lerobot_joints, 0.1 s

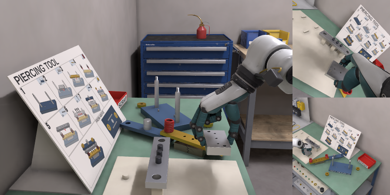R joints 47 -1 91 -19 -100 21, 607 -270 951, -1 1 -100, 87 -49 -1, 46, tips 15 16 125, 24 76 125, 7 77 125, -10 41 57, -21 41 52. Torso joints 284. Base. Camera 1011 234 1263, -39 -87 -31, -91 42 -2
{"j1.pos": 47.5, "j2.pos": -1.4, "j3.pos": 90.8, "j4.pos": -18.6, "j5.pos": -99.9, "j6.pos": 21.4, "grip.pos": 48, "thumb_x.pos": 15.3, "thumb_y.pos": 15.7, "thumb_z.pos": 124.5, "index_x.pos": 24.0, "index_y.pos": 76.4, "index_z.pos": 125.4, "middle_x.pos": 6.9, "middle_y.pos": 76.6, "middle_z.pos": 125.0, "ring_x.pos": -9.8, "ring_y.pos": 40.6, "ring_z.pos": 57.4, "little_x.pos": -21.4, "little_y.pos": 40.9, "little_z.pos": 52.3, "t1.pos": 284.0, "forward.pos": 0.0, "left.pos": 0.0, "turn_left.pos": 0.0}

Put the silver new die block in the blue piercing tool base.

{"j1.pos": 49.6, "j2.pos": 7.5, "j3.pos": 90.1, "j4.pos": -7.7, "j5.pos": -100.6, "j6.pos": 18.6, "grip.pos": 33, "thumb_x.pos": 18.2, "thumb_y.pos": 51.6, "thumb_z.pos": 113.9, "index_x.pos": 22.3, "index_y.pos": 58.0, "index_z.pos": 121.3, "middle_x.pos": 6.1, "middle_y.pos": 59.1, "middle_z.pos": 119.6, "ring_x.pos": -9.9, "ring_y.pos": 40.7, "ring_z.pos": 57.2, "little_x.pos": -21.3, "little_y.pos": 41.5, "little_z.pos": 51.8, "t1.pos": 284.1, "forward.pos": 0.0, "left.pos": 0.0, "turn_left.pos": 0.0}
